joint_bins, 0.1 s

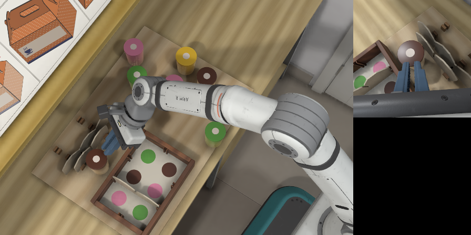R joints -8 36 94 -126 -46 -91, 669 218 110, 18 61 -77, 89 -44 -14, 7. Torso joints 422. Base. Camera 313 392 1334, 21 -27 -94, -79 -62 0

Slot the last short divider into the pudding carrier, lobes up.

131 134 119 129 116 117 20 128 128 128 128
